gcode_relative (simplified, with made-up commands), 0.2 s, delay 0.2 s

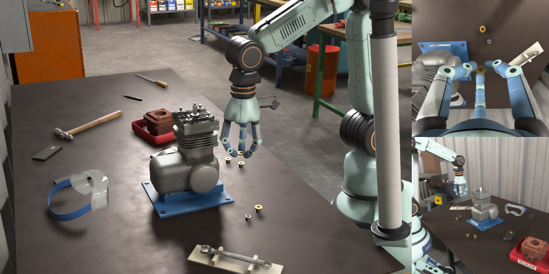R 263 214 192, 0 0 -100, -17 98 0, 17, tips 0 -16 146, 15 9 146, -14 8 146. Base. Camera -22 1242 711, 32 -86 -41, -94 -34 0

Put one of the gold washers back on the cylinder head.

G91 G1 X22.6 Y-14.3 Z37.4 A0.0 B0.0 C0.0 S2.0
